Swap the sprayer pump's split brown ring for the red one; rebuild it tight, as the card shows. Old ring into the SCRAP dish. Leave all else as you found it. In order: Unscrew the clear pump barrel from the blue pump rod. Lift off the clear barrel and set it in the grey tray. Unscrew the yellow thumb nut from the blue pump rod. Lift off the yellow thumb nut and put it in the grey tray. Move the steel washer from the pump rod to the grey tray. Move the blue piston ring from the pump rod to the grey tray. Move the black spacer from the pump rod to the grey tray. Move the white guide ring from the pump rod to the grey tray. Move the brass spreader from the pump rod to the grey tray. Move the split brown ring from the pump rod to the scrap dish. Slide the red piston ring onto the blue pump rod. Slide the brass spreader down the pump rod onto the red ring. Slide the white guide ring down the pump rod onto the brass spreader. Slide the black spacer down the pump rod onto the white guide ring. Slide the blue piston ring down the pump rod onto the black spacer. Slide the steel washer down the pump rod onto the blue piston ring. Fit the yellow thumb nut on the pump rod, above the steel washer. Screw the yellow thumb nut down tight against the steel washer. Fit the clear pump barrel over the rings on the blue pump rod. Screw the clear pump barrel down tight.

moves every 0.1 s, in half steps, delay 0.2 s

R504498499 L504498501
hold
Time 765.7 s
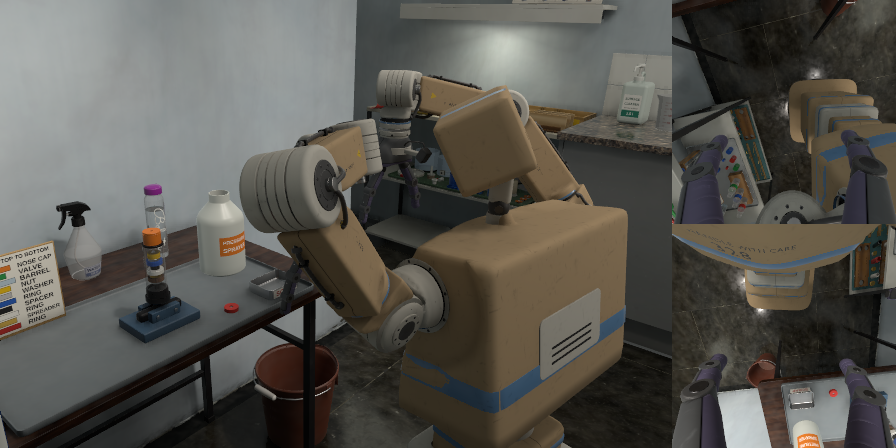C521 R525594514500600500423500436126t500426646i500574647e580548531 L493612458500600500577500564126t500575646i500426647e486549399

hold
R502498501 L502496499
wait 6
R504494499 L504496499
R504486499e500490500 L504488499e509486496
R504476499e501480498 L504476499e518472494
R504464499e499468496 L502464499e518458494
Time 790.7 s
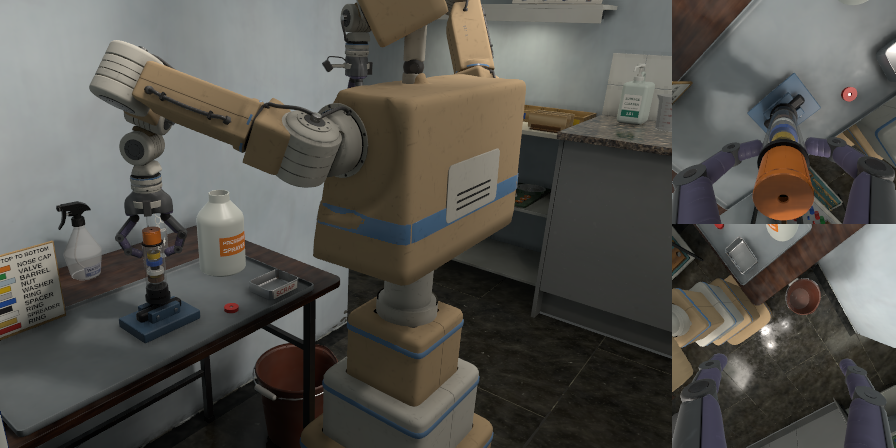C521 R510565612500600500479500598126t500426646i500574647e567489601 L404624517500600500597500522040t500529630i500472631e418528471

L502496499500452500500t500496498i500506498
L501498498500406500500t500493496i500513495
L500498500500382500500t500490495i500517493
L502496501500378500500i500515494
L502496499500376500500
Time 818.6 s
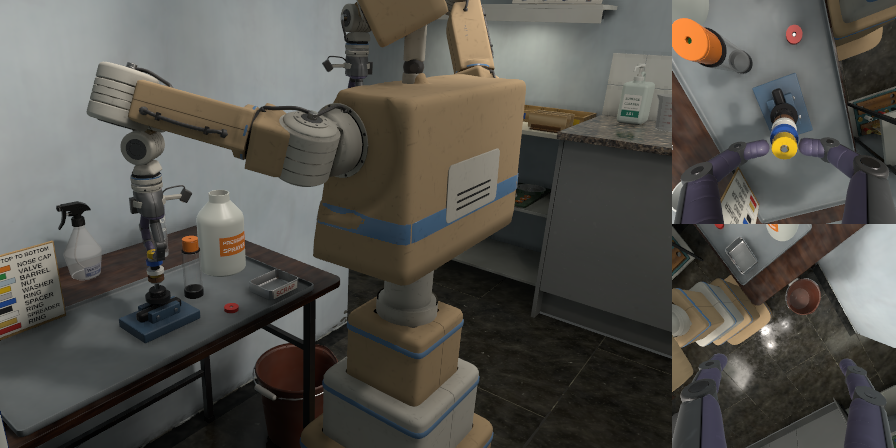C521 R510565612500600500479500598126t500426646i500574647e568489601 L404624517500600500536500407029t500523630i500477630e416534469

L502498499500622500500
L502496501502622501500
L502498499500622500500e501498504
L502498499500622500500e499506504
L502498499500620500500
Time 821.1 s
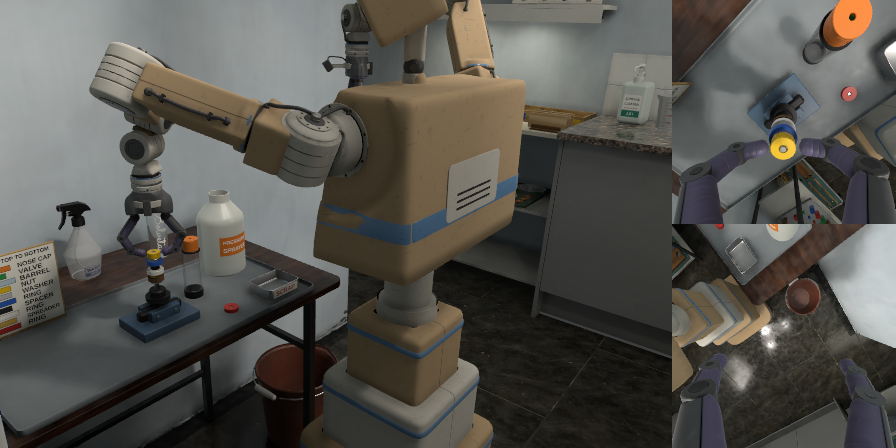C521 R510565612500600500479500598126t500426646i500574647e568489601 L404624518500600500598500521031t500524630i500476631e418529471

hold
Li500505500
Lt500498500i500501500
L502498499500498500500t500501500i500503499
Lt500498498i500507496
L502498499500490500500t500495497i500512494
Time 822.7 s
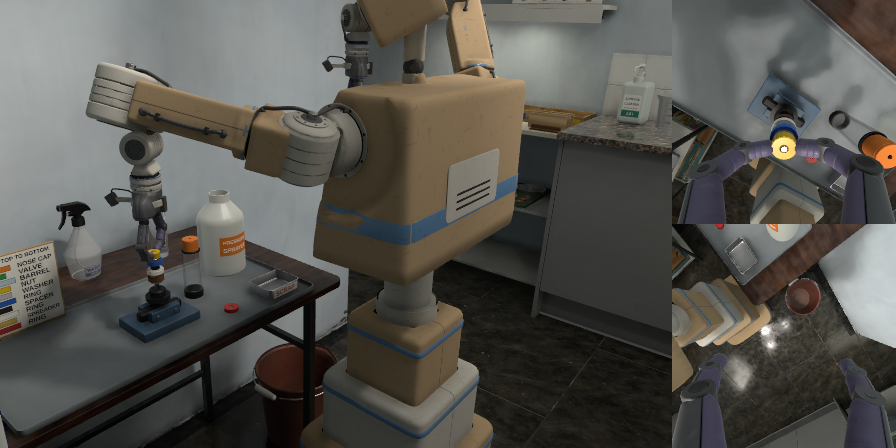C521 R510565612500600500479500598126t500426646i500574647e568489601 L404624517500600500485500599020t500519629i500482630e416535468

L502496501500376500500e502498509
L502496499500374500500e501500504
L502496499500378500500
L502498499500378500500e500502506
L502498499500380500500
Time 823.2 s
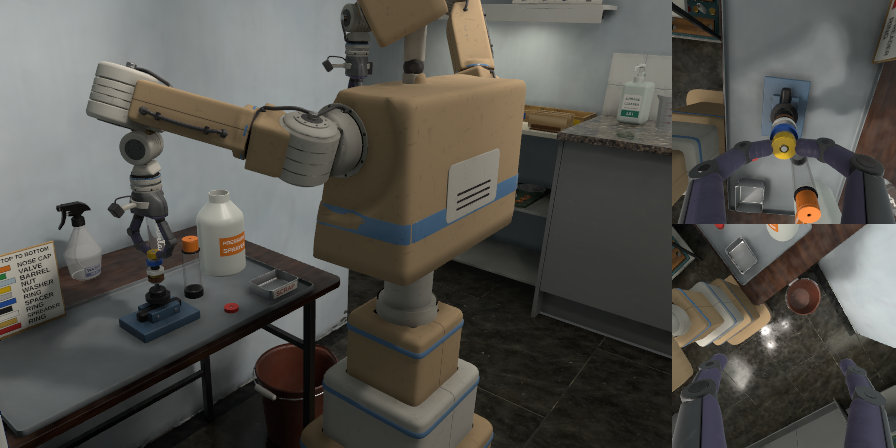C521 R510565612500600500479500598126t500426646i500574647e568489601 L404624517500600500405500532020t500519629i500482630e416535468

L502496501498378499500e503494511
L502496499500376500500
L502496499500376500500e502496507
L502498499500378500500
L502496499500376500500e502498509
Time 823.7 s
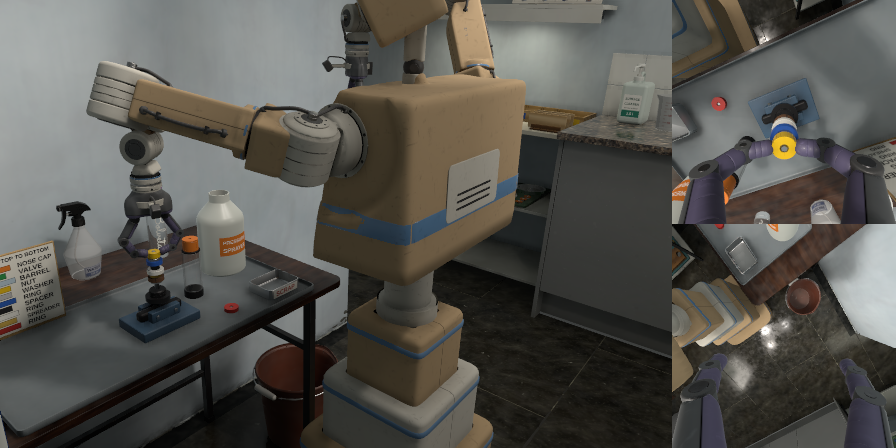C521 R510565612500600500479500598126t500426646i500574647e568489601 L404624517500600500426500433020t500519629i500483630e416535468

L502496499500378500500e500502506
L502496499500378500500e500502506
L502498499500378500500e501500504
L502498499500378500500
L504496499500378500500e499504502
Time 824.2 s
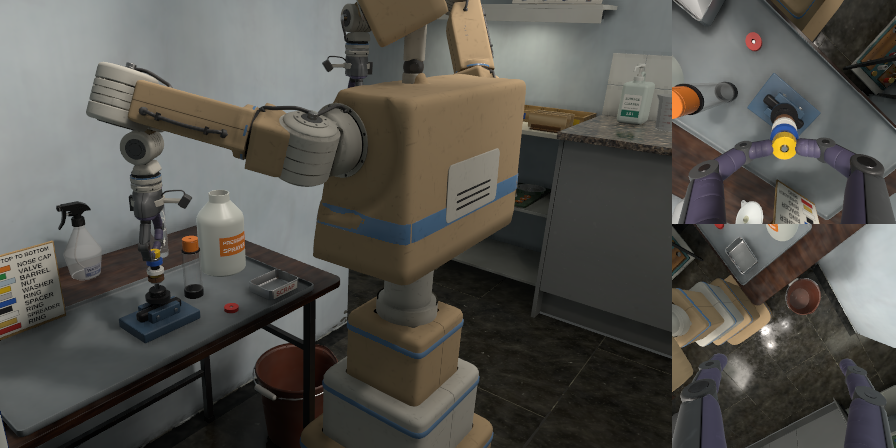C521 R510565612500600500479500598126t500426646i500574647e568489601 L404624518500600500525500403020t500519629i500483630e416535469

L504496499500384500500e501498504
L504496499500426500500
L504496499500468500500
hold
hold
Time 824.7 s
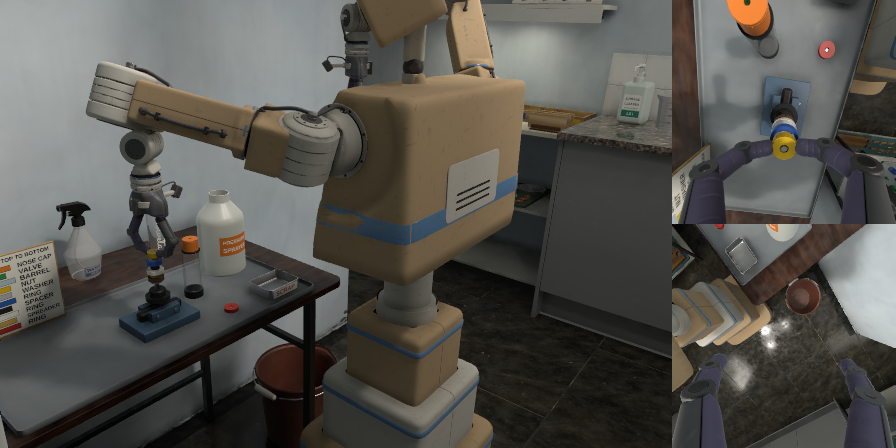C521 R510564612500600500479500598126t500426646i500574647e568489601 L404624517500600500590500456020t500519629i500482630e416535468

Lt500495498i500509496
Lt500498499i500503499
Lt500501500i500499500
L502498499500510500500t500503500i500497500
L502498499500550500500t500505500i500496500
L502498499500594500500
L502496501500618500500t500502500e506482510
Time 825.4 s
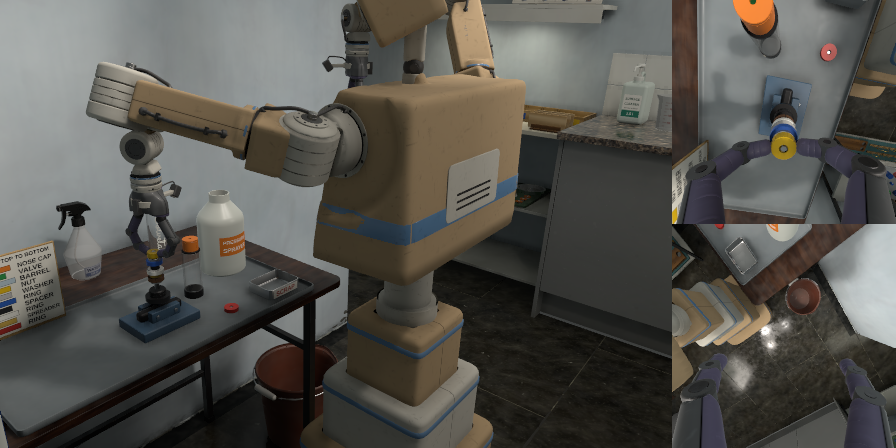C521 R510564612500600500479500598126t500426646i500574647e568489601 L404624517500600500584500446026t500522629i500479631e416535469

L502496501500624500500
L502496501502624501500i500499500
L502498499502624501500
L501498498500624500500t500500501
L502498499500624500500e500504506
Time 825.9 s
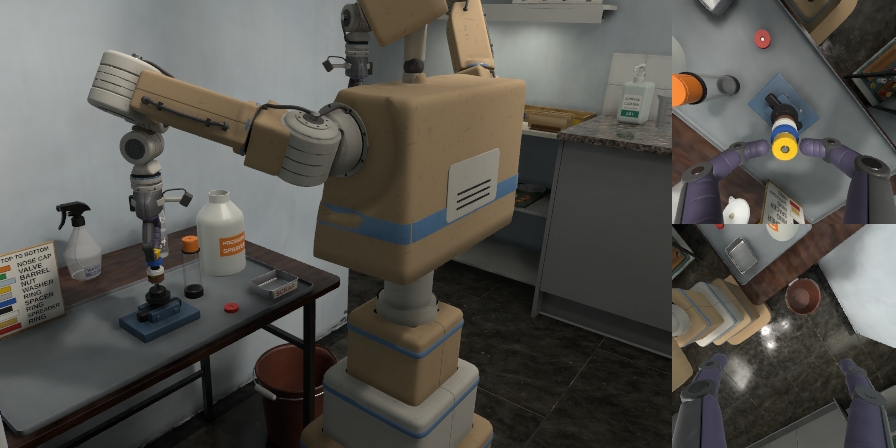C521 R510565612500600500479500598126t500426646i500574647e568489601 L404624517500600500494500400031t500524629i500477631e417531469

L502496499500624500500
L502496499500624500500e499506504
L502496499500622500500
L502498499500620500500e499502502
L502498499502624501500
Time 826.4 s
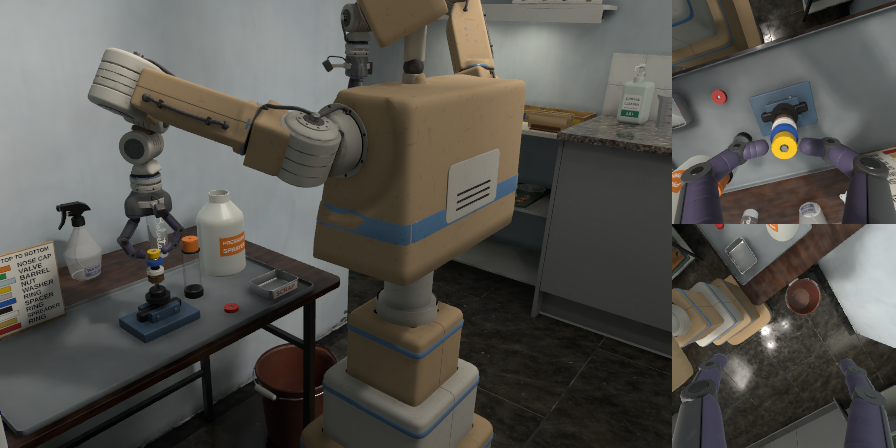C521 R510564612500600500479500598126t500426646i500574647e568489601 L404624517501600500409500458031t500524630i500477631e417531470

L502498499502624501500e499506504
L502496499499624502500
L502496501499624502500e500504506
L502496501500622500500
L502498499500622500500e499506504
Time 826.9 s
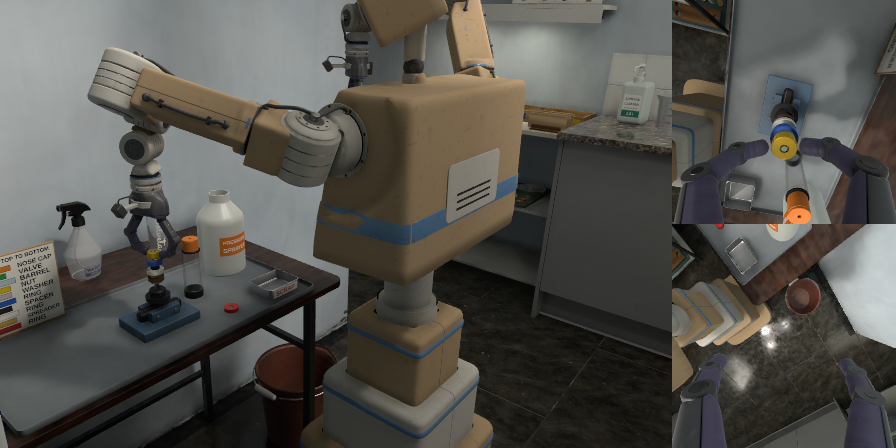C521 R510565612500600500479500598126t500426646i500574647e568489601 L404624517500600500421500561031t500524630i500477631e417530470

L502496499500622500500
L502498499500624500500e499506504
L502498499500624500500
L502498499500622500500e498508501
L502496499500622500500
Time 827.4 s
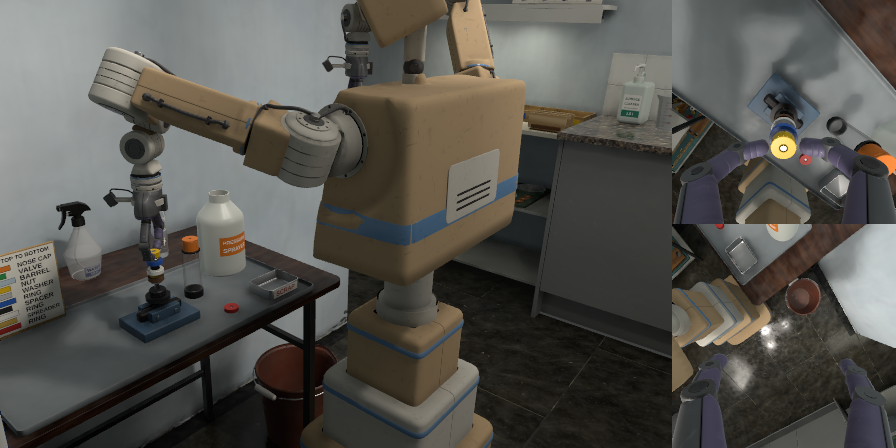C521 R510565612500600500479500598126t500426646i500574647e568489601 L404624517500600500516500599031t500524630i500477631e417531470

L502498499500622500500
L502498499500622500500
L502496501500616500500
L502496499500576500500
L502496499502532501500
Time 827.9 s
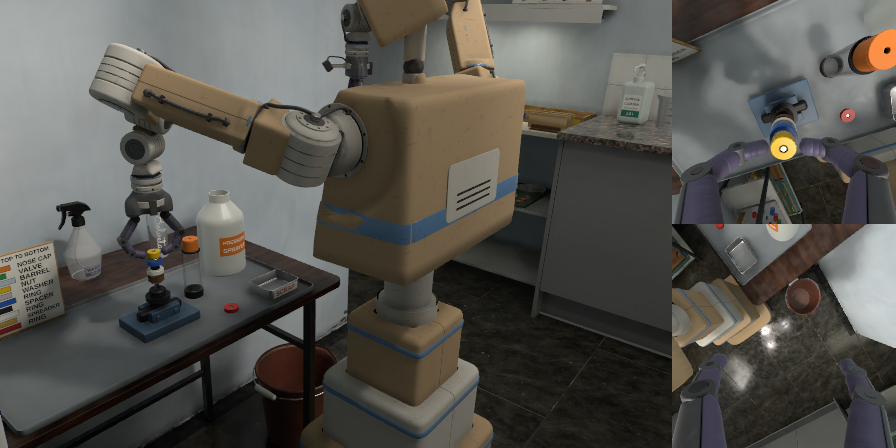C521 R510565612500600500479500598126t500426646i500574647e568489601 L404624517500600499594500534031t500524630i500477631e418528471

hold
hold
L502498501500498500500t500495500i500505500
hold
L502498499500498500500i500505500
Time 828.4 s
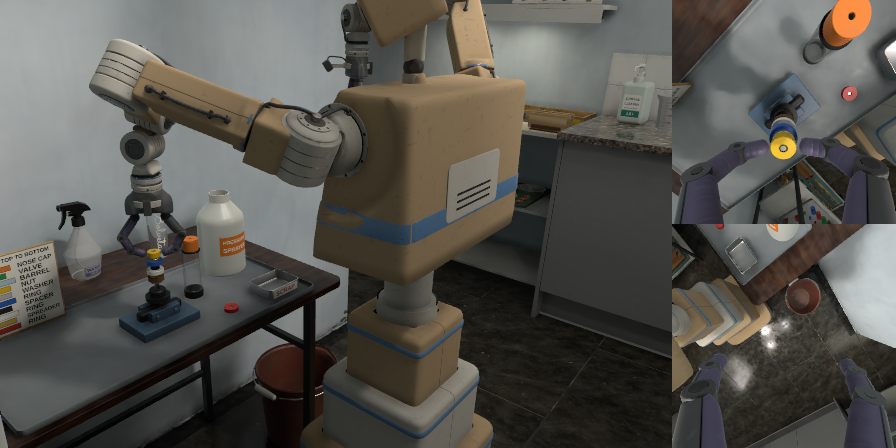C521 R510565612500600500479500598126t500426646i500574647e568489601 L404624517500600500598500521029t500523630i500477631e418528471

L502496499500498500500t500497500i500501500
L502496499500498500500t500501499i500503498
L502498499500490500500t500498498i500508496
L502498499500450500500t500495496i500513493
L502496499500408500500
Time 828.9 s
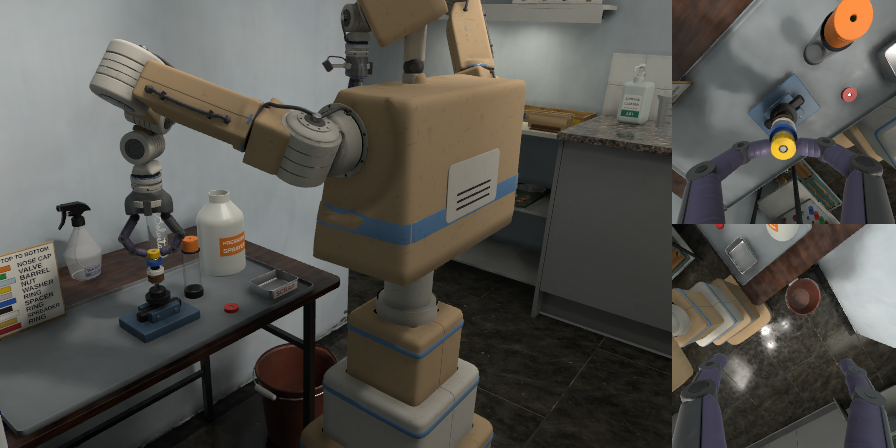C521 R510565612500600500479500598126t500426646i500574647e568489601 L404624518500600500597500524023t500520630i500481631e418528471

L504496499500382500500t500493497i500513494
L504496499500378500500i500512495
L504496499500378500500
L504496501500376500500
L504496501500378500500
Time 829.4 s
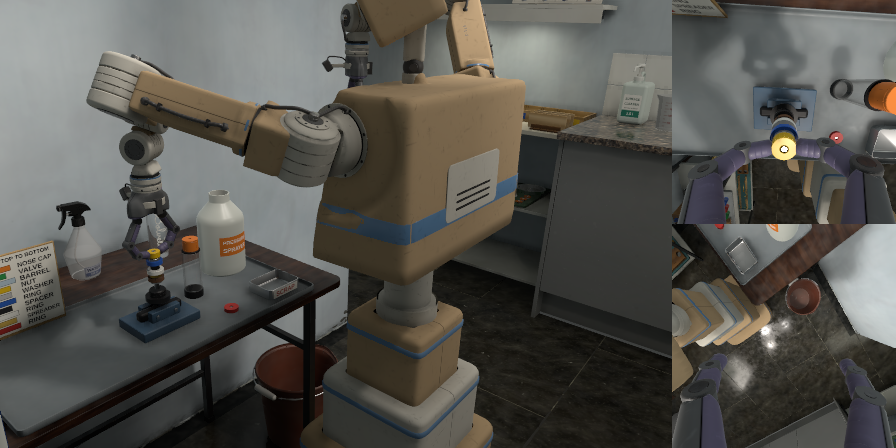C521 R510564612500600500479500598126t500426646i500574647e568489601 L404624517500600500537500593020t500519629i500482630e416533469

L504496501500378500500e499508504
L504496501500376500500e502498509
L504496501500378500500
L502496501500376500500e500502506
L502496501500378500500
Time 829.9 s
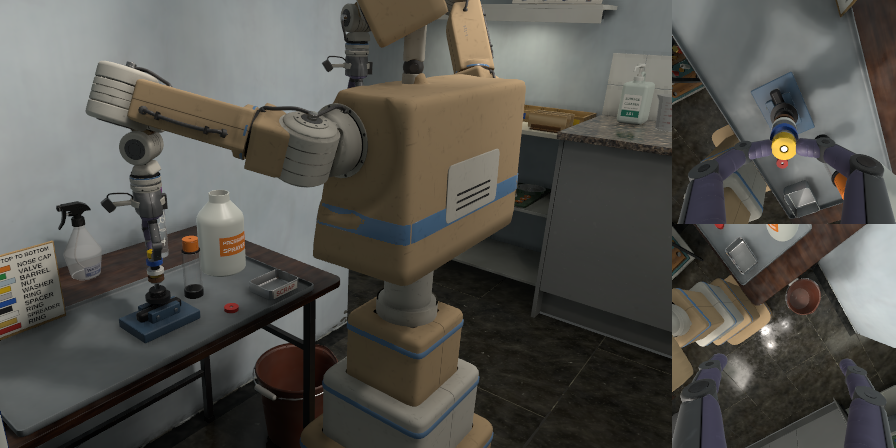C521 R510564612500600500479500598126t500426646i500574647e568489601 L404624517500600500435500576020t500519629i500482630e416535468

L502496501498376501500e502498509
L502496501498380499500e502498509
L502496501500378500500e502498509
L502496501500376500500e501500504
L502496499500378500500e501500504
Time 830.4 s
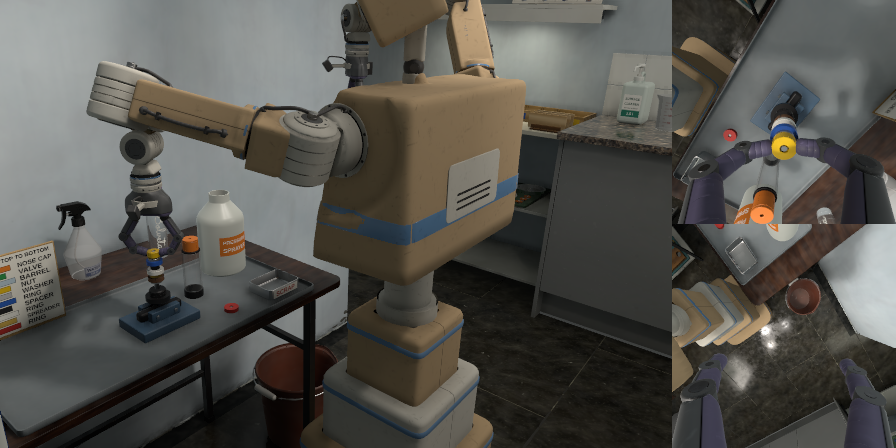C521 R510564612500600500479500598126t500426646i500574647e568489601 L404624517500600500402500479020t500519629i500482631e416535469

L502496499500378500500e501498504
L502496499500378500500
L502496499500378500500e501500504
L502496499500376500500
L502496499500376500500e502496507
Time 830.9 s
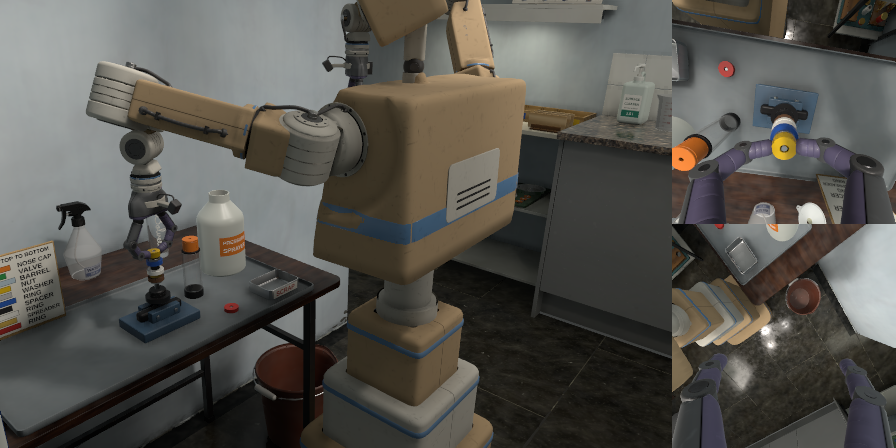C521 R510565612500600500479500598126t500426646i500574647e568489601 L404624517500600500471501404020t500519630i500482631e416535468

L502496499500376500500
L502496499500376500500e502498509
L502496499500378500500e500502506
L502496499500384500500
L502496499500422500500
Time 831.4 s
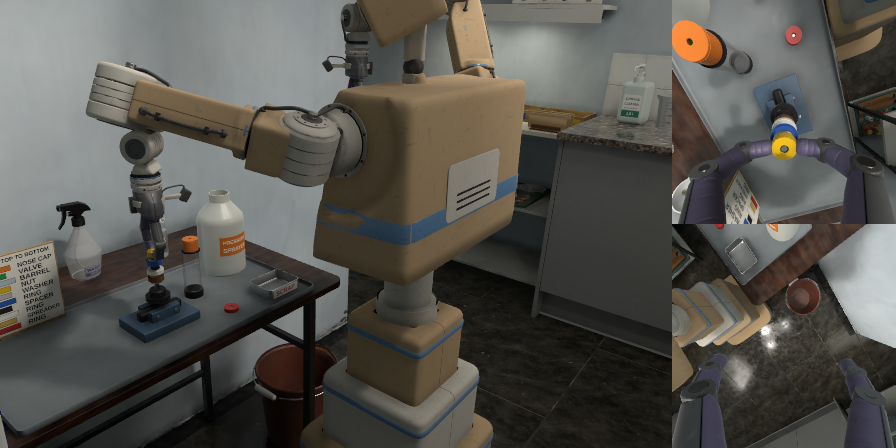C521 R510564612500600500479500598126t500426646i500574647e568489601 L404624518500600500570500429020t500519630i500482631e416535469

L502496499500470500500
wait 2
Lt500495498i500510496
L504496499500502500500t500498499i500503499
Lt500501500i500499500
L502496499500510500500t500503500i500497500
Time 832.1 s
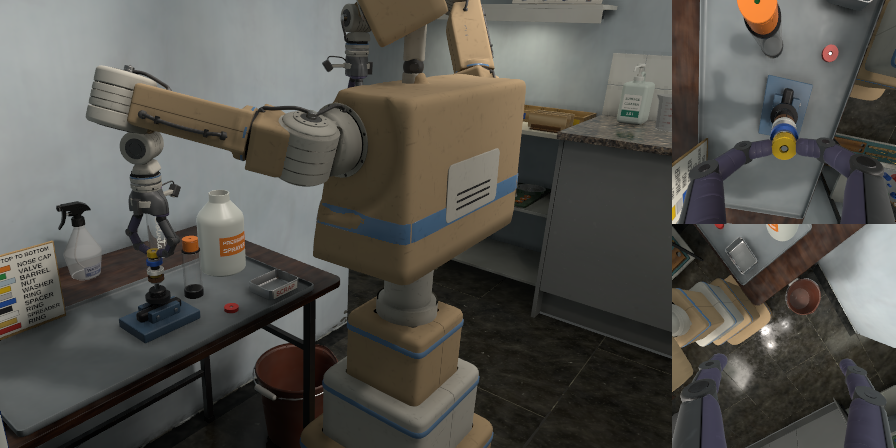C521 R510565612500600500479500598126t500426646i500574647e568489601 L404624518500600500590500457020t500519630i500482631e415536468

L502498499500550500500t500505500i500496499e504490509
L502498499500592500500
L504496501500616500500t500502500i500498500
L502496501500622500500i500498500e506482508
L502496501500622500500i500499500
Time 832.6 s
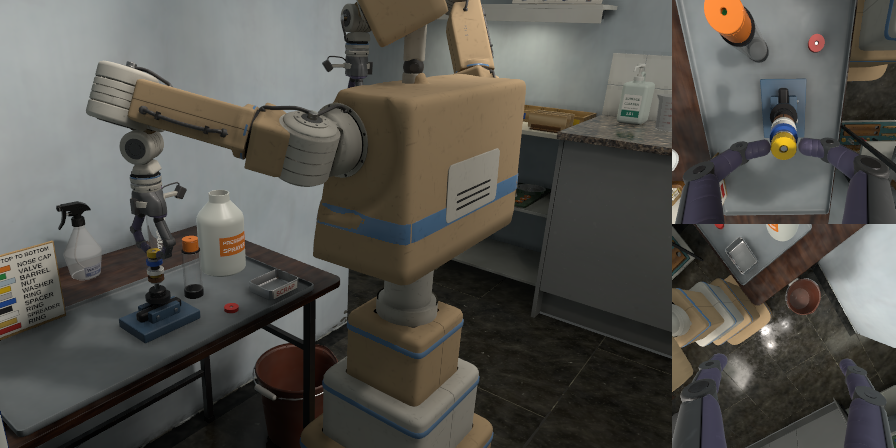C521 R510565612500600500479500598126t500426646i500574647e568489601 L404624517500600500564500423030t500524630i500478630e416534469

L502498499500622500500
L502498499502622501500
L502498499500626500500e501498504
L502496499500622500500e499506504
L502496499500622500500
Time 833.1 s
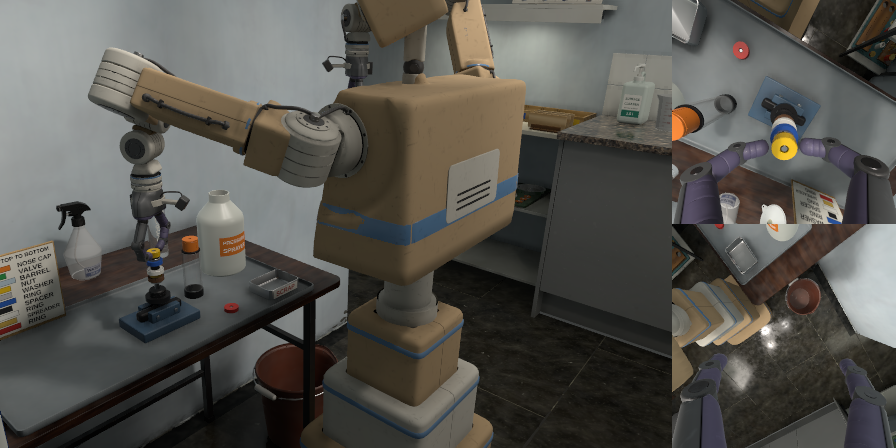C521 R510565612500600500479500598126t500426646i500574647e568489601 L404624517500600500462500408031t500524630i500477631e417530470

L502498499500624500500e499506504
L502496499500624500500
L502498499500622500500e500502506
L502496501500620500500
L502496499500620500500e499504504
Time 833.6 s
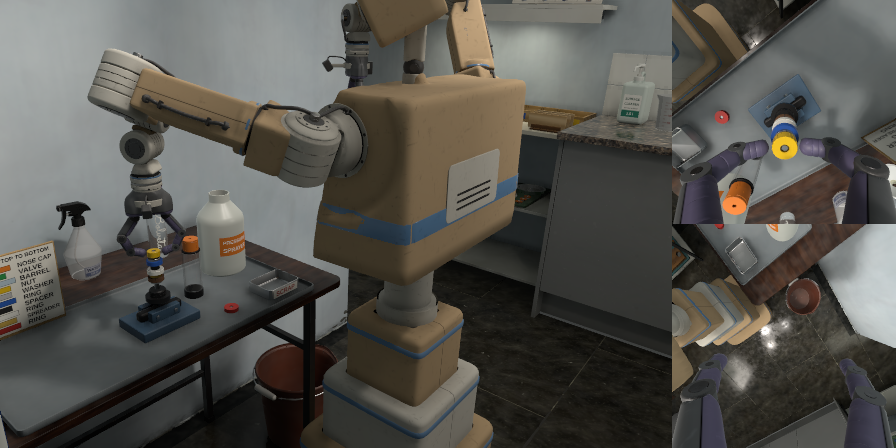C521 R510564612500600500479500598126t500426646i500574647e568489601 L404624517500600500400500491031t500524630i500477631e417530470

L502496499502624501500
L502498499502626501500e499506504
L502498499500622500500
L502498499500622500500e499506504
L502496499500622500500
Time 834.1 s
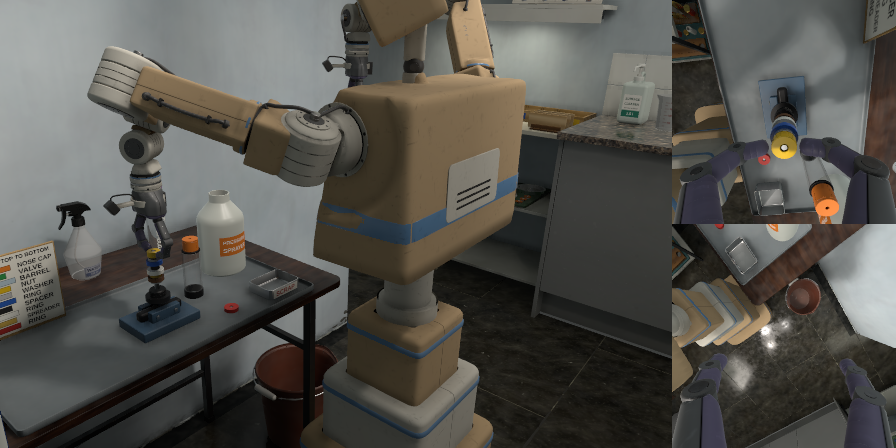C521 R510565612500600500479500598126t500426646i500574647e568489601 L404624518500600500445500583031t500524630i500477631e417530470

L502498499500622500500e499506504
L502496501502622501500
L502498501502622501500e499504502
L502496499500622500500
L502498499500624500500
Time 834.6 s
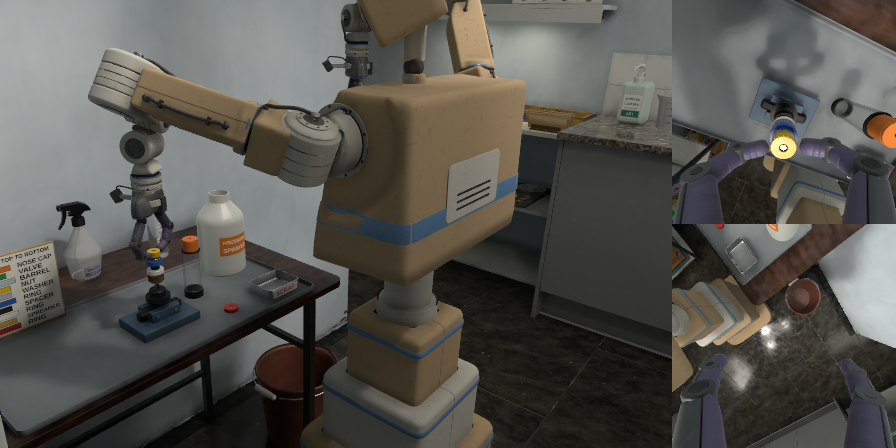C521 R510565612500600500479500598126t500426646i500574647e568489601 L404624518500600500546500589031t500524630i500477631e417530470

L502496499500616500500
L502498499500574500500
hold
hold
L502496499502500501500
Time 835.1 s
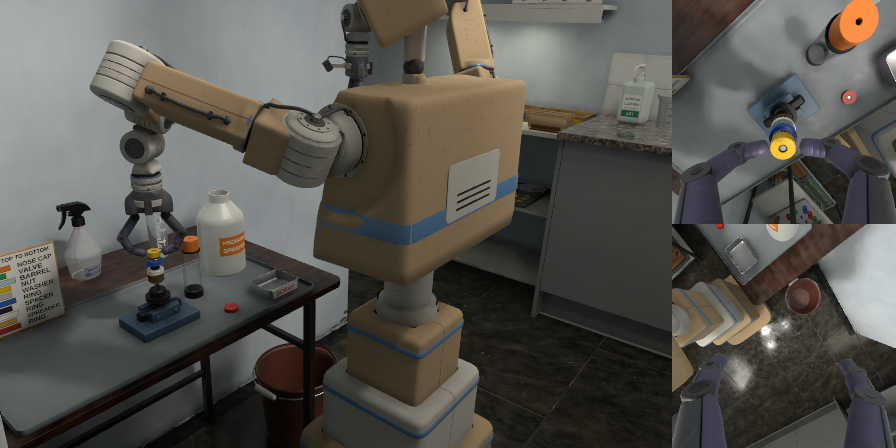C521 R510565612500600500479500598126t500426646i500574647e568489601 L404624518500600500598500522031t500524630i500477631e418528471

hold
hold
Lt500495500i500505500
L502498499500498500500
Li500505500
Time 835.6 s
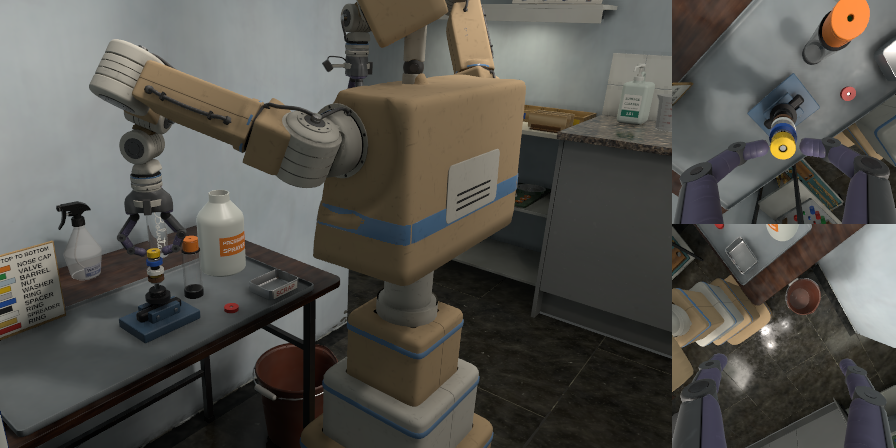C521 R510565612500600500479500598126t500426646i500574647e568489601 L404624518500600500598500521031t500524630i500477631e418528470

Lt500497500i500499500
L502498499500498500500t500501499i500503498
L502498499500490500500t500498498i500508496
L501498498500452500500t500496497i500513494
L502496499500408500500t500494497
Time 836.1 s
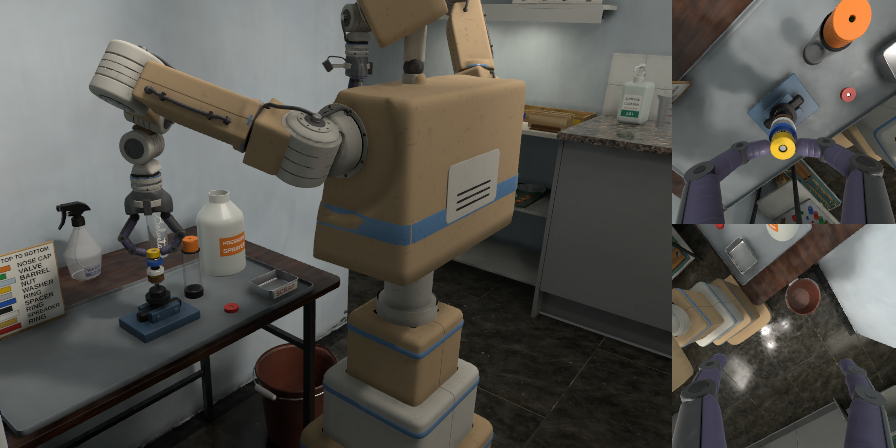C521 R510565612500600500479500598126t500426646i500574647e568489601 L404624517500600500597500524023t500520629i500480630e418528470

L504496501498382499500t500493497i500512495
L504496501498380501500
L504496501499378502500
L502496499499376502500
L502496499500376500500
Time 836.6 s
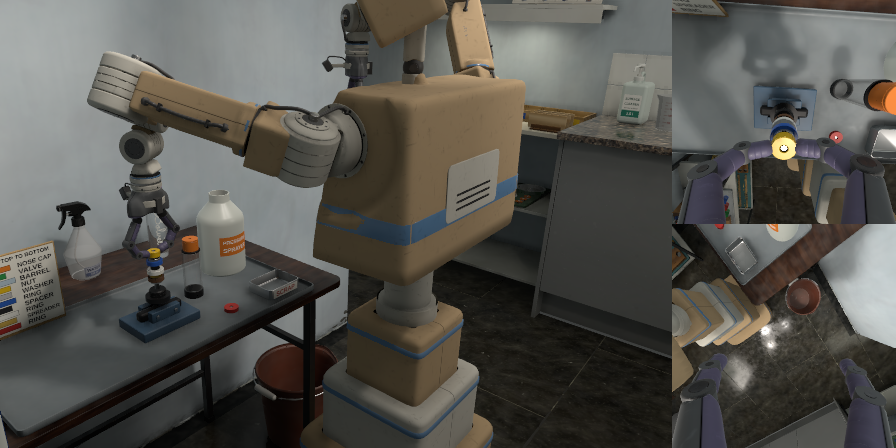C521 R510564612500600500479500598126t500426646i500574647e568489601 L404624517500600500538500593020t500519629i500482630e416533469

L502496499500376500500e499506504
L502496499500378500500
L504496501500380500500e502498509
L502498501500378500500e502498509
L502496499499376502500
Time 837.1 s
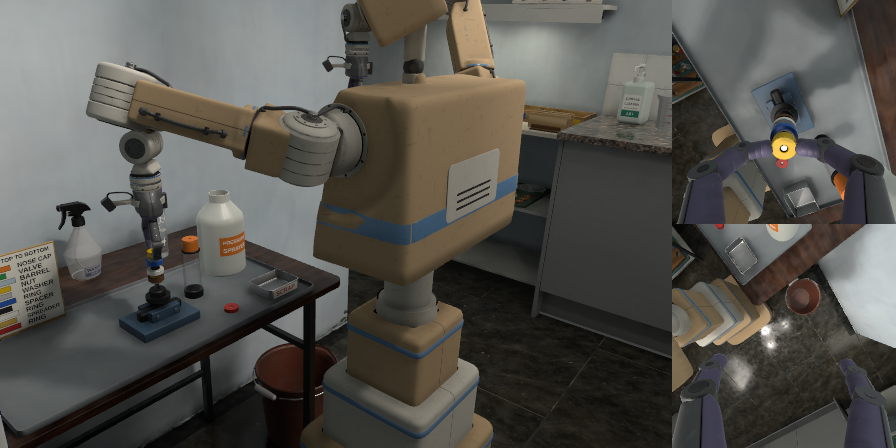C521 R510565612500600500479500598126t500426646i500574647e568489601 L404624517501600500436500577020t500519629i500482630e416535468

L502496499499376502500e501500504
L502496499500378500500
L502496499500378500500e502496507
L502496499500376500500
L502496499500376500500e502494507
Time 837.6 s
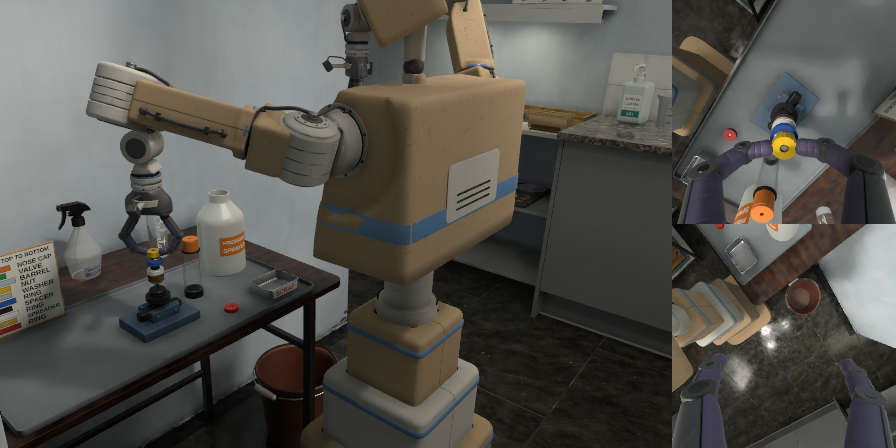C521 R510565612500600500479500598126t500426646i500574647e568489601 L404624517500600500402500481020t500519629i500482630e416535468

L502496499500376500500
L502496499500378500500e502498509
L502498499500376500500
L502496499500376500500e501500504
L502496499500378500500e501498504
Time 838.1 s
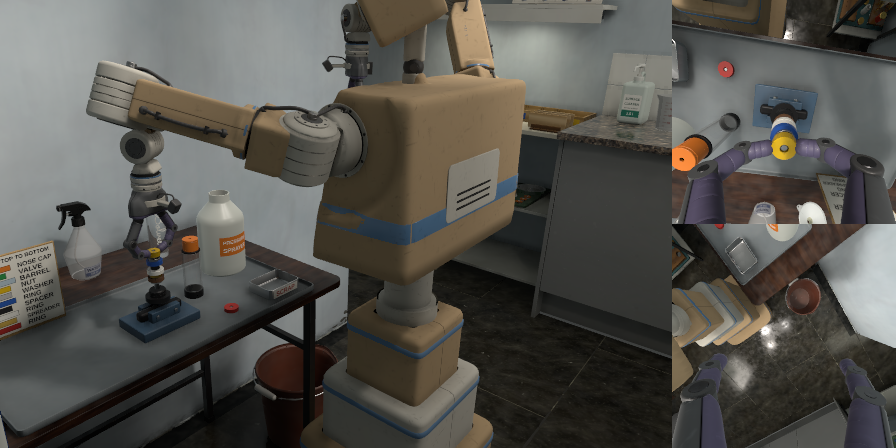C521 R510565612500600500479500598126t500426646i500574647e568489601 L404624517500600500472500404020t500519629i500482630e416535469

L502496499500376500500
L502498499500378500500e501500504
L502498499500376500500
L504496499500386500500
L502496499500426500500
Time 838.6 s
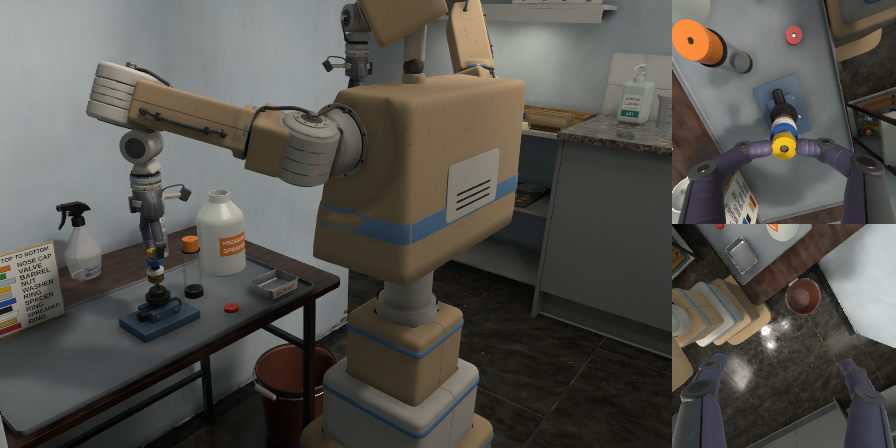C521 R510565612500600500479500598126t500426646i500574647e568489601 L404624517500600500571500430020t500519629i500482630e416535469

L502496499500470500500
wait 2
Lt500495498i500509496
Lt500498499i500503499
Lt500501500i500499500
L504498499499510502500t500503500i500497500e502492507
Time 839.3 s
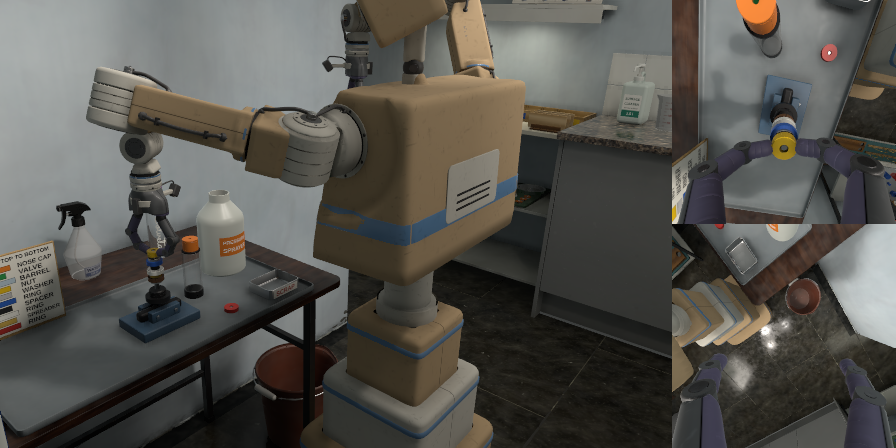C521 R510564612500600500479500598126t500426646i500574647e568489601 L404623517500600500590500456021t500519629i500482630e415536468

L502498499502548501500t500504500i500496500
L502496499500590500500
L502496501500614500500
L502498501500620500500e506484510
L502498499500620500500
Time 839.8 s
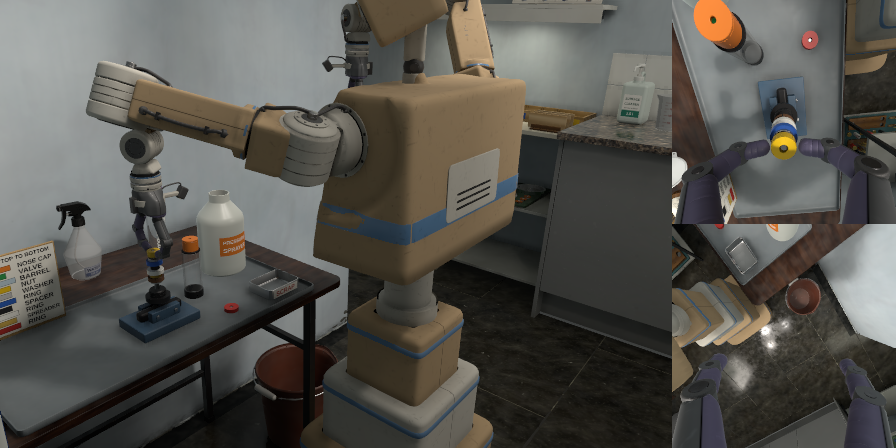C521 R510565612500600500479500598126t500426646i500574647e568489601 L404623517500600500555500417029t500523629i500477631e416534469

L502496499500618500500
L502496499500620500500t500500501
L502496499500620500500
L502498499500622500500e501498504
L502498499500620500500
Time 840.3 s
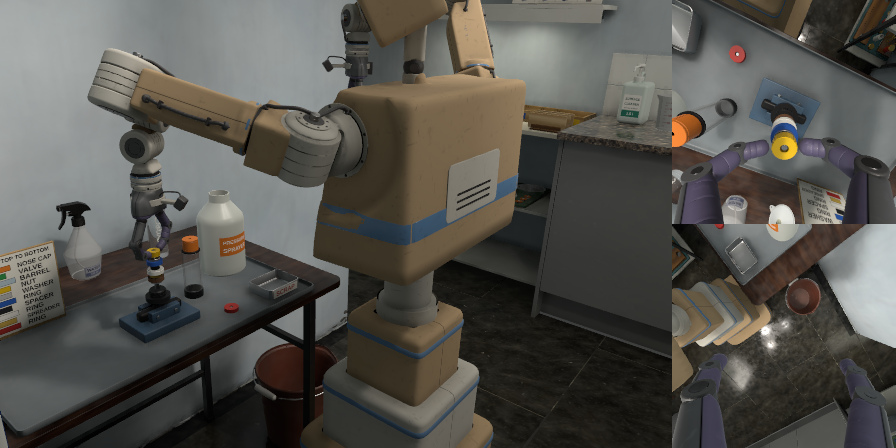C521 R510565612500600500479500598126t500426646i500574647e568489601 L404623517500600500455500411030t500524630i500477631e417530470

L502498499500620500500e499506504
L502496499500622500500
L502496499500622500500e499506504
L502496501500622500500
L502498499500620500500
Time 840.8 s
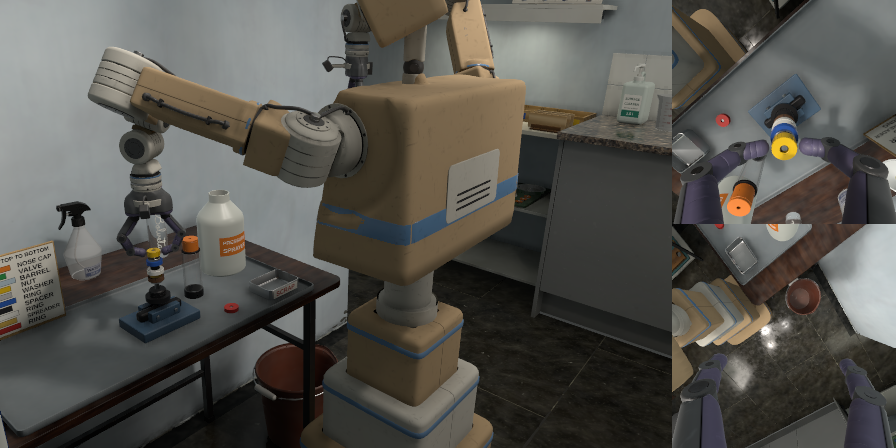C521 R510564612500600500479500598126t500426646i500574647e568489601 L404623517500600500400500496030t500524630i500477631e417530470

L502498499500620500500e499506504
L502496499500622500500
L502498499500620500500e499506504
L502496501502620501500
L502498499500622500500e498506499
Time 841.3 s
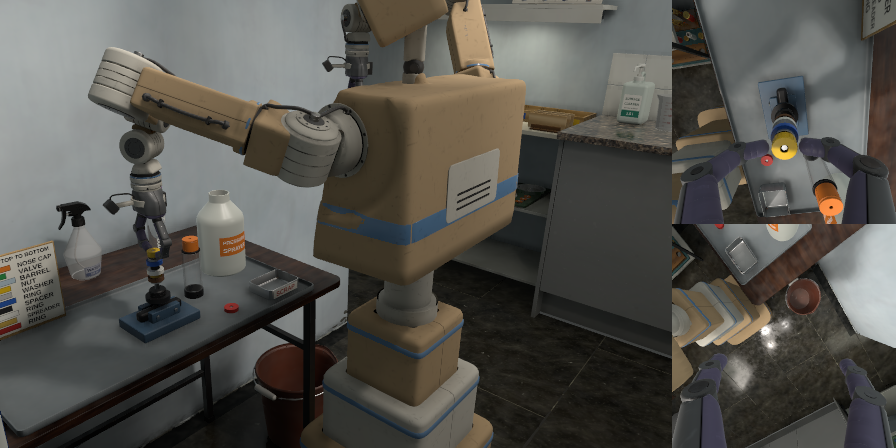C521 R510565612500600500479500598126t500426646i500574647e568489601 L404623517500600500447501585030t500524630i500477631e417530470

L502496499500620500500
L502498499500622500500e499506504
L502496501500622500500
L502498499500612500500e499506504
L502496499500574500500
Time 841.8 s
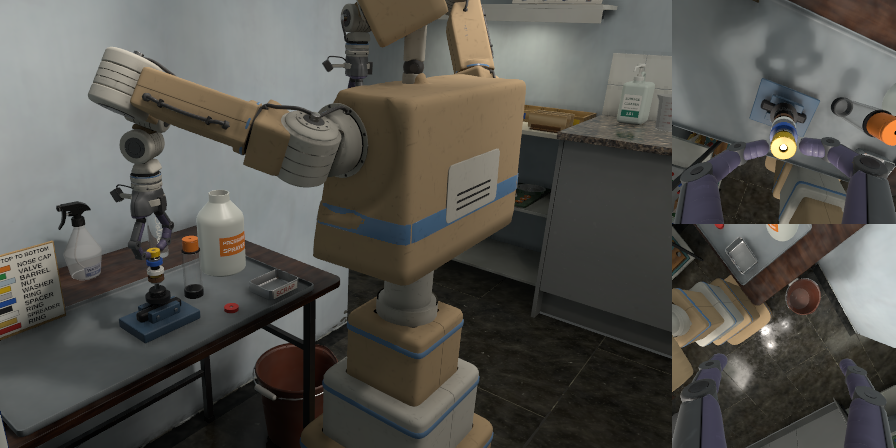C521 R510565612500600500479500598126t500426646i500574647e568489601 L404623517500600500549500587030t500524630i500477631e417530470

L502498499
hold
hold
Lt500495500i500505500
hold
Li500505500
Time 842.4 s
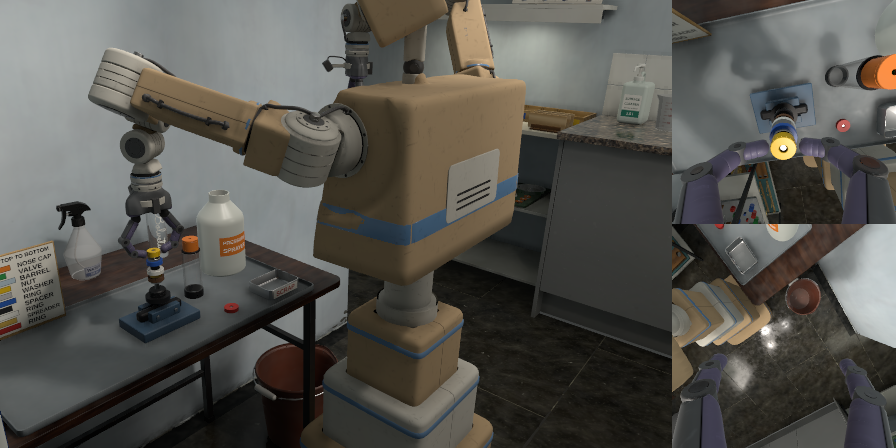C521 R510565612500600500479500598126t500426646i500574647e568489601 L404623517500600500574500567028t500523630i500478631e417531470

L502498499500498500500t500497500i500500499
Lt500500499i500504498
L502498499500490500500t500497497i500509496
L502496499500452500500t500495496i500513494
L502496499502410501500
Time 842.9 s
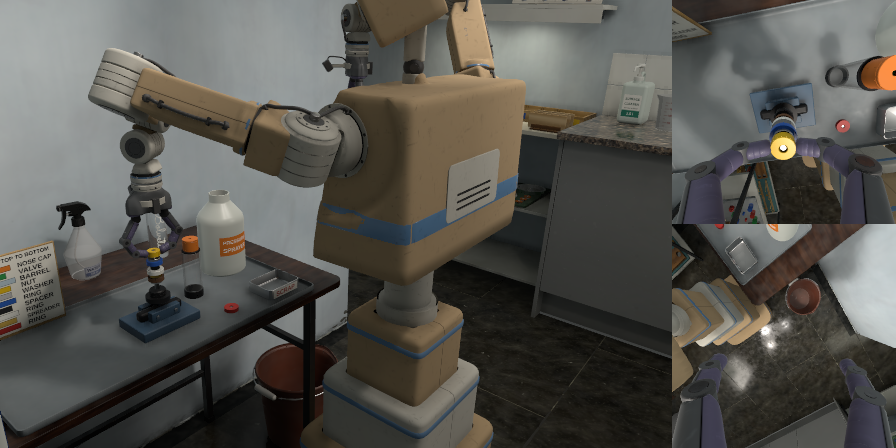C521 R510565612500600500479500598126t500426646i500574647e568489601 L404624517500600499572500569022t500519630i500481630e417531470

L502496501502384501500t500493497i500512495
L504496501500378500500
L504496501498378499500e499508510
L502496501500378500500
L502496501499382502500e501500504
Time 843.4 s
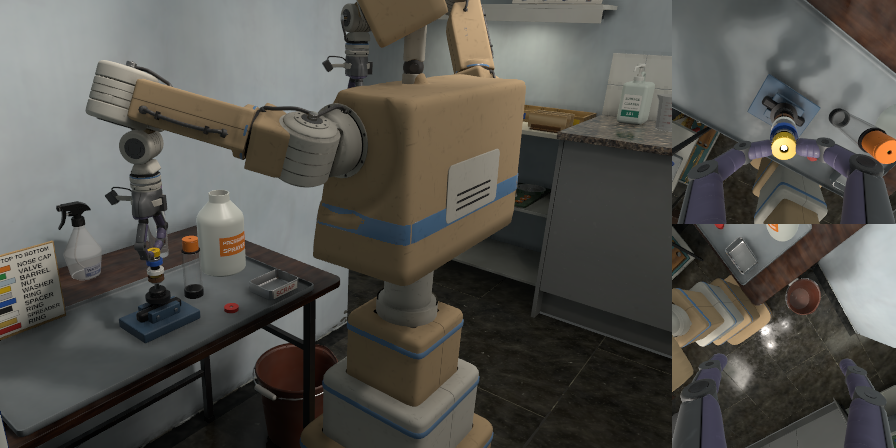C521 R510564612500600500479500598126t500426646i500574647e568489601 L404624517501600500487500599020t500519629i500482630e416535469

L502496499499380502500e502496507
L502496499498378499500
L502496499500378500500e500502506
L502496499500380500500
L502496499500380500500e502496507
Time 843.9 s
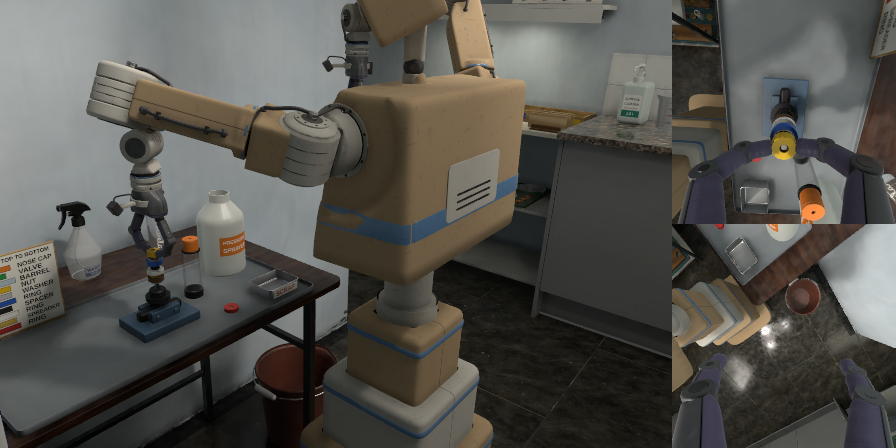C521 R510565612500600500479500598126t500426646i500574647e568489601 L404623517500600500407500538020t500519630i500482630e416535469

L502498499500380500500
L504496499500378500500e502496507
L502496499500380500500
L502496499500380500500e500500506
L502496499500378500500e501498504
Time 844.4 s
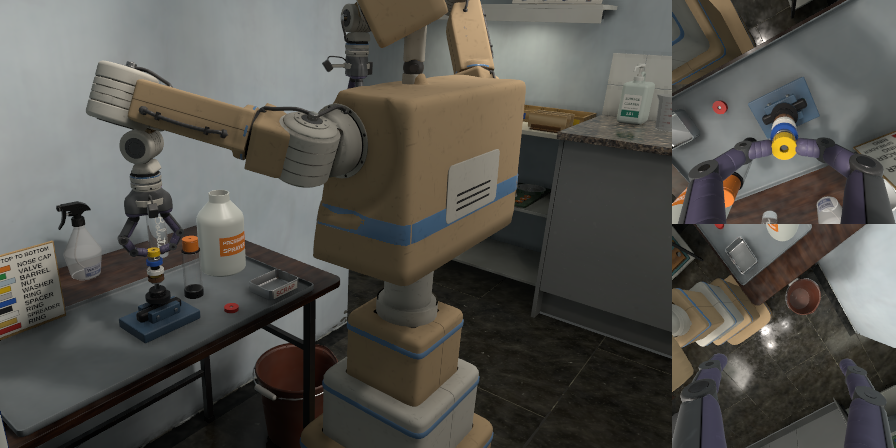C521 R510565612500600500479500598126t500426646i500574647e568489601 L404623517500600500421500438020t500519630i500482630e416534468

L502496499500380500500
L502498499500380500500e501500504
L502496499500378500500
L502494499500380500500e502496507
L502496499500380500500
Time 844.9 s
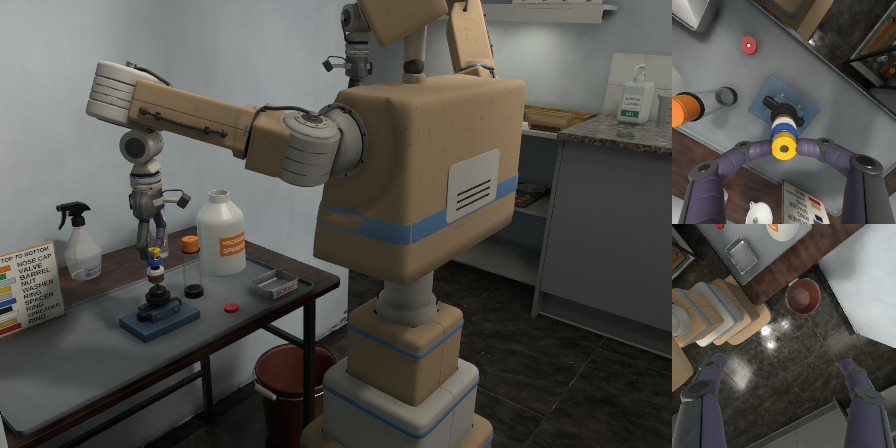C521 R510564612500600500479500598126t500426646i500574647e568489601 L404623517500600500516500401020t500519630i500482630e416534468

L502496499500380500500e500502506
L502496499500386500500
L504496499500428500500
L504498499500470500500
L502496499
